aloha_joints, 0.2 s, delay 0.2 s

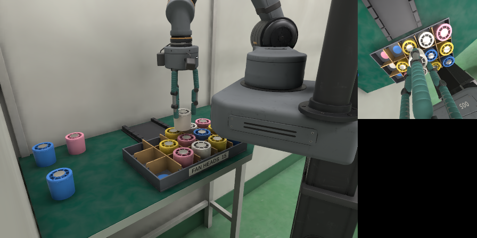R joints 76 -109 18 132 -9 35 27, 322 -6 140, 0 -1 -100, -3 -100 1, 56. Torso joints 780. Base. Camera -38 618 389, 48 -80 -36, -86 -51 -1
[1.323, -1.907, 0.315, 2.307, -0.163, 0.610, 0.463, 0.44, 0.780, 0.000, 0.000, 0.000]

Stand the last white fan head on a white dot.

[1.102, -1.955, 0.420, 2.116, -0.174, 0.701, 0.695, 0.39, 0.780, 0.000, 0.000, 0.000]
